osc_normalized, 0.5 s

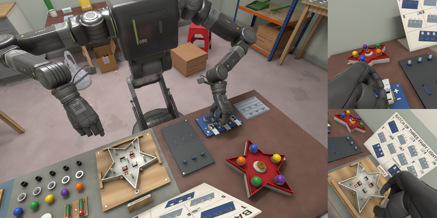R 397 -329 952, 0 0 -100, 94 34 0, 17, tips 15 24 124, 15 69 125, 7 43 74, -10 40 66, -21 39 60. L 474 121 819, 21 -42 -88, -98 -13 -17, 0, tips 17 -38 106, 19 -54 108, 7 -43 69, -10 -41 62, -21 -40 55. Base. Camera 817 -205 1420, -65 20 -74, 37 93 -8

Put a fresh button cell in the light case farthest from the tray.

[0.000, 0.000, 0.000, 0.000, 0.000, 0.000, 0.65, 0.000, 0.000, 0.000, 0.000, 0.000, 0.000, 0.000, 0.000, 0.000, 0.000, 0.000, 0.000, 0.000, 0.000, 0.000, -0.004, -0.076, -0.049, -0.009, -0.008, -0.022, 0.99, 0.000, 0.000, 0.000, 0.000, 0.000, 0.000, 0.000, 0.000, 0.000, 0.000, 0.000, 0.000, 0.000, 0.000, 0.000, 0.000, 0.000, 0.000]
